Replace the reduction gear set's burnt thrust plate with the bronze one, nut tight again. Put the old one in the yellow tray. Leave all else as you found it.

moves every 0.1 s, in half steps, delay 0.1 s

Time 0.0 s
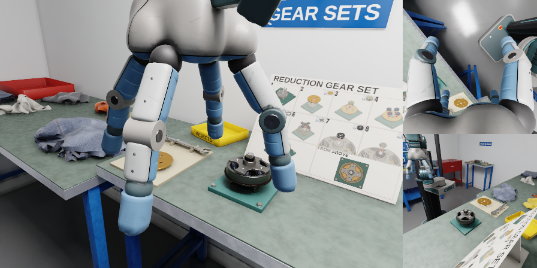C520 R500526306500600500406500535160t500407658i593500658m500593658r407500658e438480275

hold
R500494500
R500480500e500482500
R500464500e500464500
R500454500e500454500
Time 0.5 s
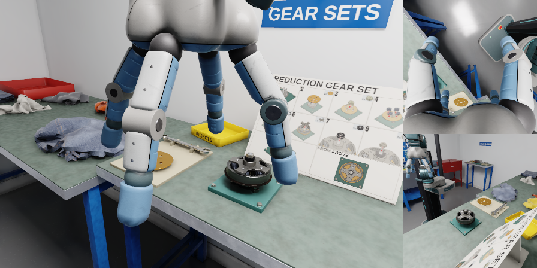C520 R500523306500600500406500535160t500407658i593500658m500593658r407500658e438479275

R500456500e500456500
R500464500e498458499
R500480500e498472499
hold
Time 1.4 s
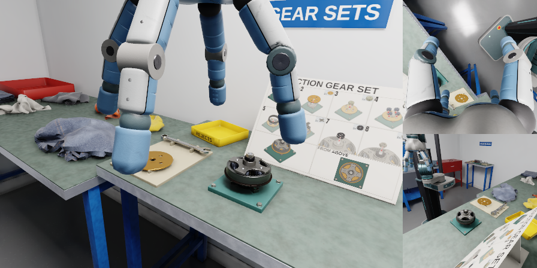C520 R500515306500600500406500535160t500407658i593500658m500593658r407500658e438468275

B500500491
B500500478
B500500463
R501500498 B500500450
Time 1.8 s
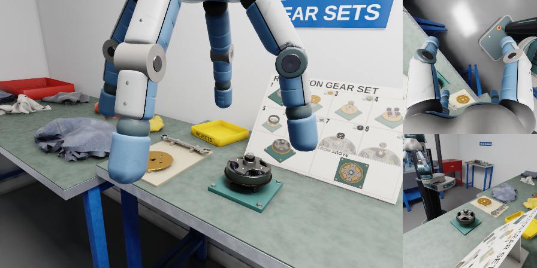C520 R501515302500600500408500539160t500407658i593500658m500593658r407500658e438468273

B500500441
R499500497 B500500434
B500500429
B500500427
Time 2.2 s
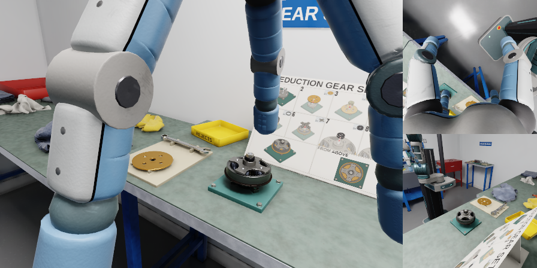C520 R505515280500600500417500555160t500407658i593500658m500593658r407500658e438468265

B500500428
B500500431
B500500437
B500500445
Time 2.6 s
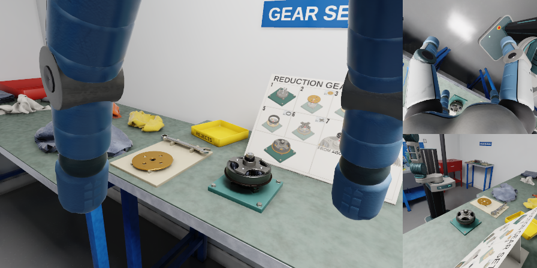C520 R505515256500600500431500572160t500407658i593500658m500593658r407500658e435468256

B500500456
B500500469
R501500503 B500500483
B501500496
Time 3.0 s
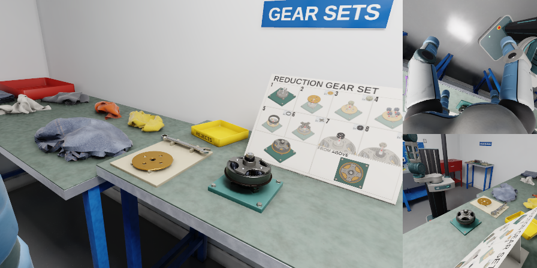C520 R502515242500600500440500580160t500407658i593500658m500593658r407500658e433468250

B506500509
B513500522
R503500503 B521501534
R502500505 B528501545
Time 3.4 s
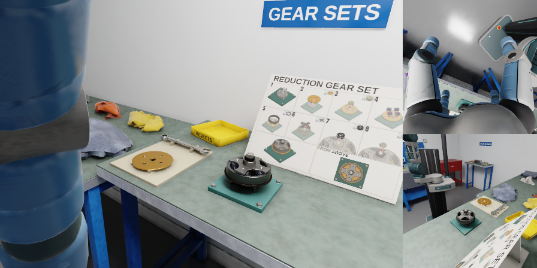C520 R506515248500600500437500578160t500407658i593500658m500593658r407500658e436468252

B534502553
R501500503 B539502561
B544503567
R501500503 B547503571
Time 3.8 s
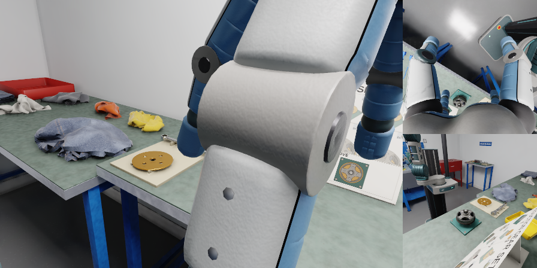C520 R520515279500600500425500566160t500407658i593500658m500593658r407500658e449468269

B548503574
B549504575
B548504575
B546503570
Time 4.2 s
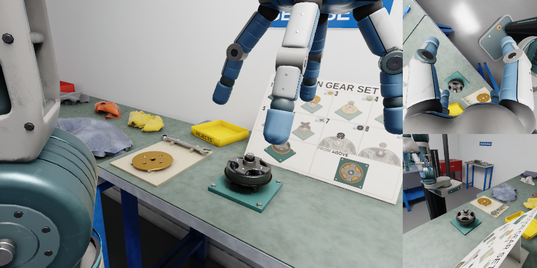C520 R531515324500600500411500546160t500407658i593500658m500593658r407500658e464468296

B543503564
B539503559
B534502551
B528502540
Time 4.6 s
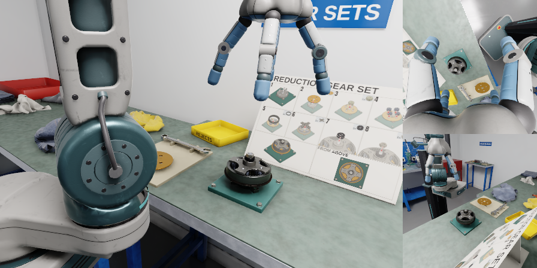C520 R531515363500600500404500528160t500407658i593500658m500593658r407500658e471468324

R500498496 B521501530
B513501519
B505501508
R500500496
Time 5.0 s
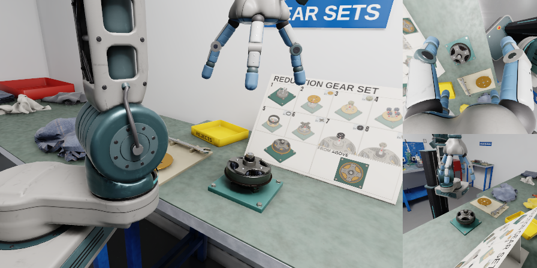C520 R529515379500600500402500520160t500407658i593500658m500593658r407500658e472468337

hold
R500500500
hold
hold
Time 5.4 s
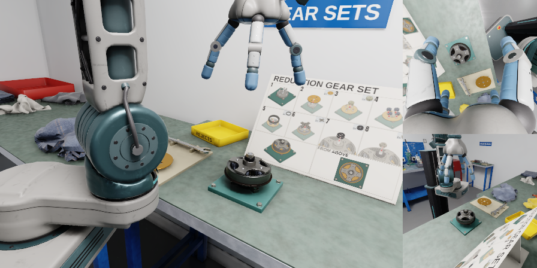C520 R529515378500600500402500520160t500407658i593500658m500593658r407500658e472468337

hold
R501506503500516500500t500504500i496500500m500496500r504500500 B500500500
R503514508500538500500t500512500i488500500m500488500r512500500
R505526513500564500500t500512500
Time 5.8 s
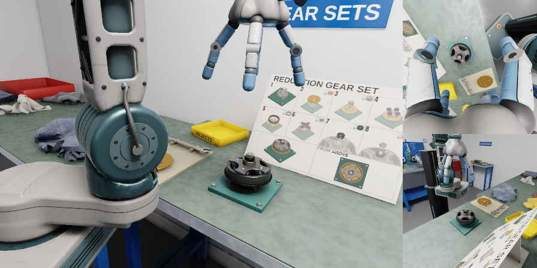C520 R529516378500600500404500528160t500409658i591500658m500591658r409500658e472468338

R508536517500586500500t500511500i489500500m500489500r511500500
R509540519500600500500t500511499i490500499m500490499r510500499
R509540519500606500500t500511500i489500500m500489500r511500500
R509540519500606500500t500511500i489500500m500489500r511500500
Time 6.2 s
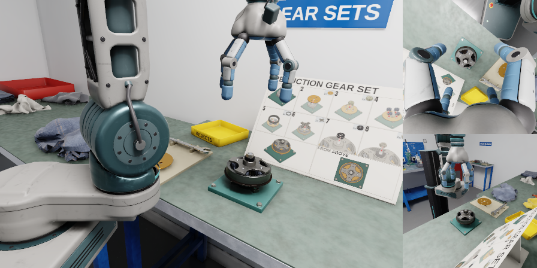C520 R531523382500600500440500580132t500425658i577500658m500577658r423500658e472468341

R509542519500606500500t500512500i488500500m500488500r512500500
R509544519501608498500t500512500i489500500m500489500r511500500
R508542521501608498500t500511500i489500500m500489500r511500500
R510540522500606500500t500512500i489500500m500489500r511500500e507500525
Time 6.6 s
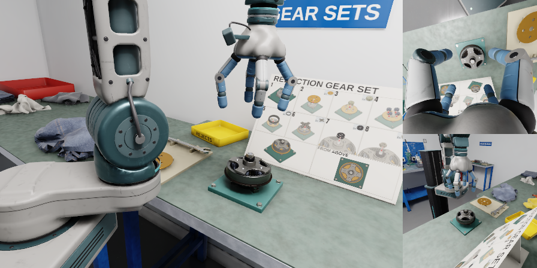C520 R533532386500600500515500599105t500440658i564500658m500564658r436500658e471468347

R511542520502606501500t500512500i489500500m500489500r511500500e509500524
R510542517501604498500t500512500i488500500m500488500r512500500
R507536518501598498500t500512500i488500500m500488500r512500500
R504528515500576500500t500505500i488500500m500488500r512500500
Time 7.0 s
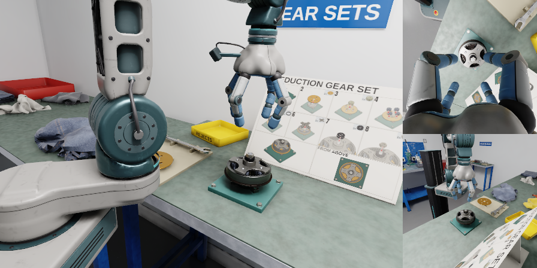C520 R535541390500600500579500561078t500454658i551500658m500551658r449500658e473468353

R505518509500550500500t500505500i494500500m500494500r506500500
R503508503500526500500t500502500i494500500m500494500r506500500
Rt500505499i495500499m500495499r505500499
R500500500t500501500i498500500m500498500r502500500
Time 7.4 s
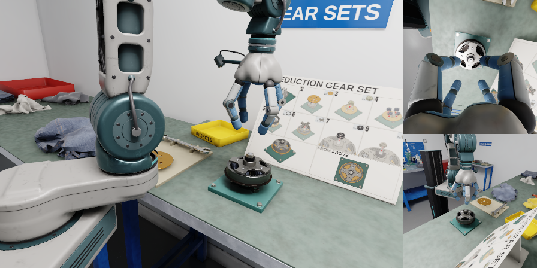C520 R535544392500600500595501532062t500460658i542500658m500541658r459500658e473468357

Ri499500500m500499500r501500500
hold
R500502500500508500500t500512500i488500500m500488500r512500500
R501504498500524500500i487500500m500487500r513500500
R500508500500546500500t500513500i487500500m500487500r513500500
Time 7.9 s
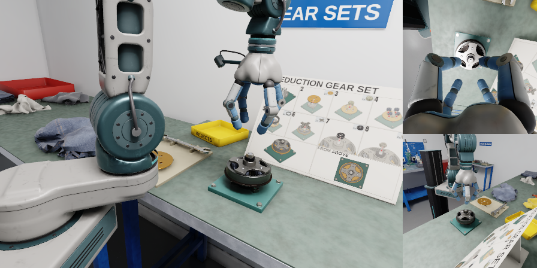C520 R535545392500600500595500530056t500463658i538500658m500538658r462500658e473468358

R502514501500570500500t500503499i495500498m500495498r505500498
R502518501500588500500t500510496i485500494m500485494r515500494
R502520501500598500500t500504499i495500498m500495498r505500498
R502518501501600498500t500508497i488500495m500488495r512500495
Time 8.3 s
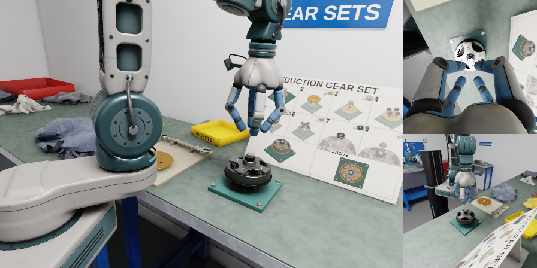C520 R536547392499600500599501484030t500476656i525500656m500525656r475500656e473468361

R502518501501600498500t500510496i485500493m500485493r515500493e498500514
R502520501500600500500t500498501i503500502m500503502r497500502
R502520501500600500500t500500501i500500501m500500501r500500501
R501518503500600500500t500491504i511500506m500511506r489500506
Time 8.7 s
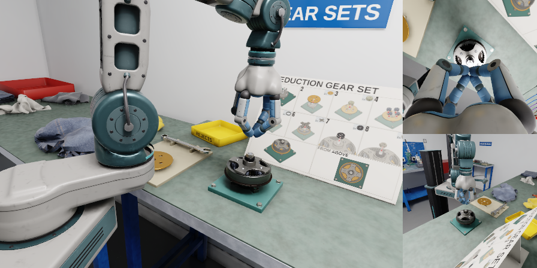C520 R536551392500600500562500422008t500485653i512500651m500512651r488500651e472468364

R500518500500600500500
R503518499500598500500i507500503r493500503
R502518501500596500500
R501516503498582499500
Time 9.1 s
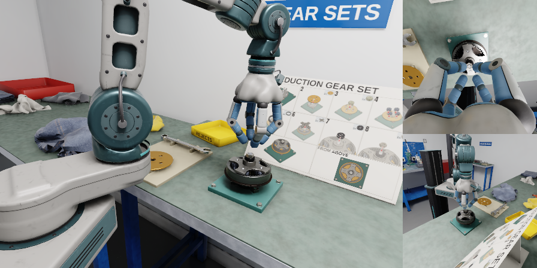C520 R537556392500600500494500400026t500477657i522500657m500522657r478500657e472468369

R500512500498560499500
R501506498500536500500
R500502500
hold
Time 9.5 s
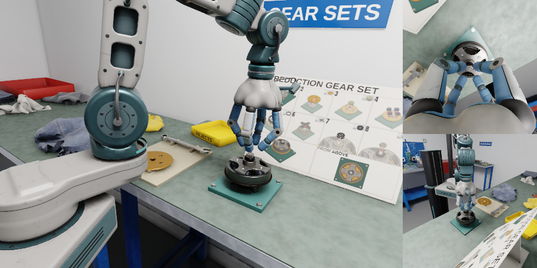C520 R537558392500600500450500413027t500477657i523500657m500523657r477500657e472469372

hold
hold
R498512499
R496524498
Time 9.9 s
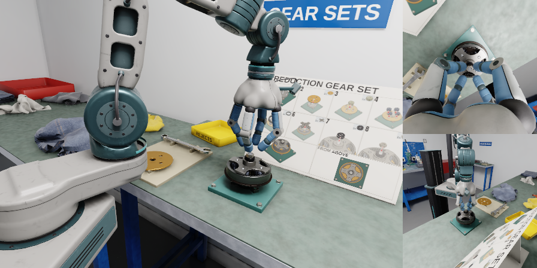C520 R537558393500600500449500414027t500477657i524500657m500523657r477500657e472469372

R496530498
R498528499
R498518499
hold
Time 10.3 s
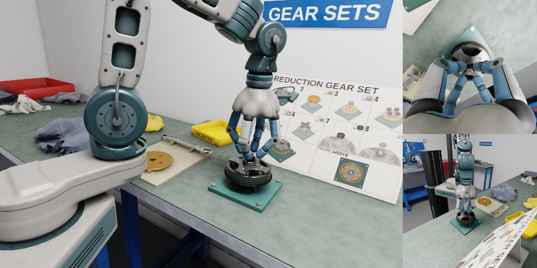C520 R536564392500600500449500414027t500477657i524500657m500523657r477500657e474469372

hold
R500500500t500504500i496500500m500495500r504500500
hold
Rt500504500i496500500m500495500r504500500
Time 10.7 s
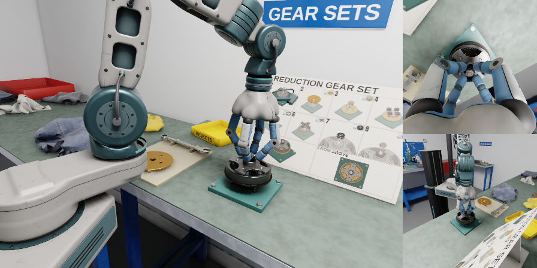C520 R536565392500600500449500414024t500478657i522500657m500521657r478500657e474469372

Rt500504500i496500500m500495500r504500500
Rt500504500i496500500m500495500r504500500
Rt500499500i496500500m500499500r504500500
Ri495500500m500500499r505500500
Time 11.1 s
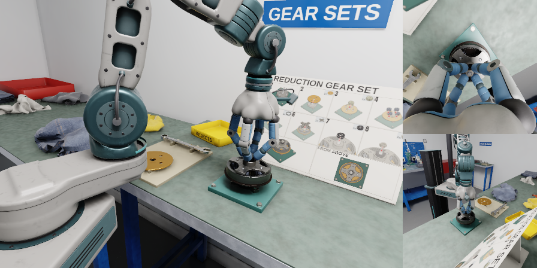C520 R536565392500600500449500414017t500481658i518500657m500517658r482500657e474469372

Rt500504498i496500498m500493497r504500498
Rt500507497i493500496m500490495r507500496
Rt500507498m500490496r508500496
Rt500507497i492500495m500489495r509500495
Rt500507497i491500495m500488494r509500495
Rt500508497i490500495m500487494r511500495
Rt500509496i489500495m500486493r511500494
R500500500500476500500i488500494m500485492r512500493
R500500500500432500500t500510495i487500493m500484491r513500493e503498484
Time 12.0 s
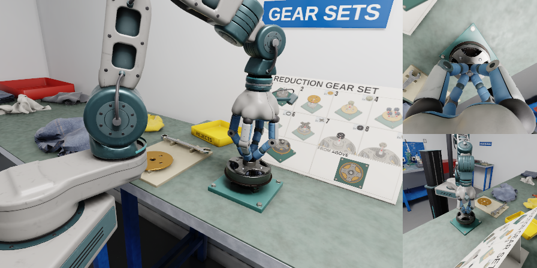C520 R536565392500600500449500414014t500483657i516500656m500516657r484500657e474469372

R500500500500400500500t500511495i486500493m500483491r514500493
R500500500500388500500t500511494i485500492m500481490r515500492
R500500500500388500500t500512494i484500491m500481489r517500491
R500500500500388500500t500513493i483500490m500479488r518500490
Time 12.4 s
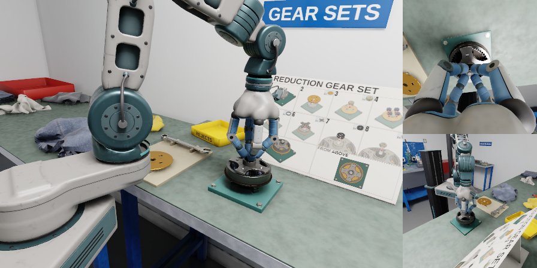C520 R536565392500600500509500400013t500483657i516500656m500516657r484500656e475469369

R500500500500386500500i482500490m500478488
R498500499500386500500
R498500499500386500500e511500474
R498498499499388502500
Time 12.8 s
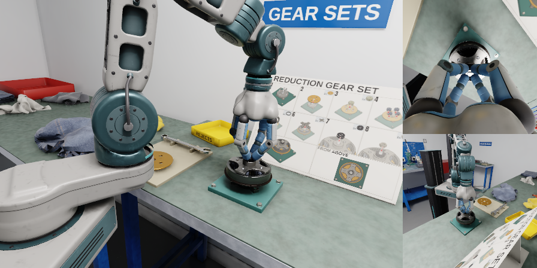C520 R536565392501600500580500440013t500483657i515500656m500515657r485500656e476469366

R498500499499388502500
R498500499500388500500
R498498499500386500500
R498498499499386502500
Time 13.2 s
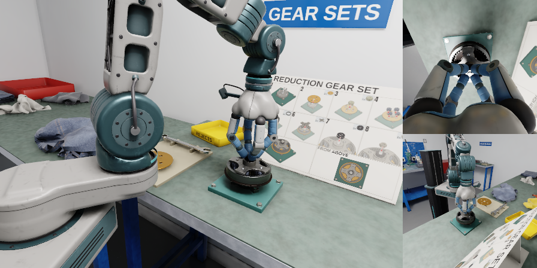C520 R536565393501600500598499517013t500484656i516500656m500516657r485500656e478469361

R498500499499388502500
R498498499500388500500
R498498499500388500500
R498498499500388500500t500513493i482501490m500477486r518501490
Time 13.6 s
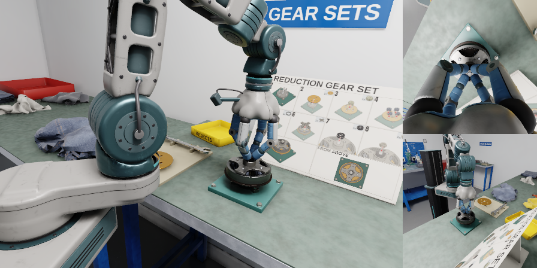C520 R536564393500600500554500584013t500484656i515500656m500516657r485500656e480469358

R498498499500386500500
R499498497500386500500
R501498498498388499500i483501491r518501490
R501498498498388499500
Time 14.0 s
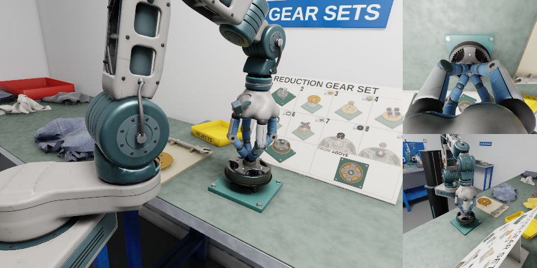C520 R536564393500600500474500596013t500484656i515500656m500515657r484500657e482469355

R501498498500388500500
R501498498500388500500
R500498500500388500500
R500498500500388500500
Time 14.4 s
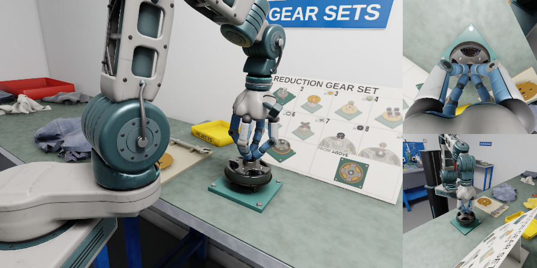C520 R536564393500600500411500546013t500484656i515500656m500515657r484500657e484469352

R500498500500412500500
R500498500500456500500
R500498500500488500500
Ri483501490r518501490
